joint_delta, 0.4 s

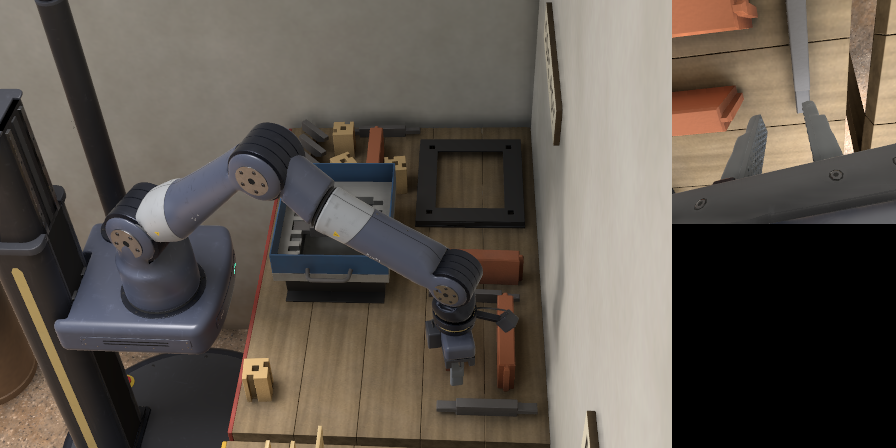R joints 20 56 53 0 71 -31, 617 -200 92, 0 1 -100, 19 -98 -1, 36. Torso joints 410. Base. Camera 642 -1259 1465, -13 71 -69, 99 11 -8

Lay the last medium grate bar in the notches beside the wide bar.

R513541440496518591500 B500500500
